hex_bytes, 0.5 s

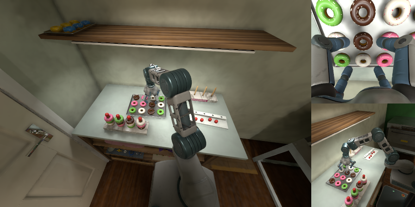R -31 616 601, 2 99 14, -64 -9 76, 84, tips 0 -51 158, 51 0 158, 0 52 157, -51 0 157. Base. Camera 707, 0 75 66, 100 0 0

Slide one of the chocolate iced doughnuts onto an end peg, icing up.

877792AA8800800800962800877805787800801800796803870800802800800800
